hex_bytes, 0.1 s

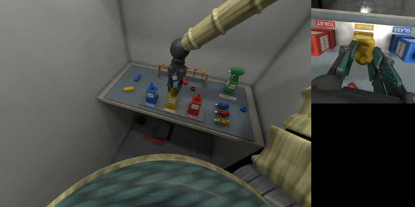R 107 472 518, 1 100 0, -85 1 53, 34. Camera 643, 0 76 65, 100 0 0

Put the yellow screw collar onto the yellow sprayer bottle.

8068037FE807800A1BBF7
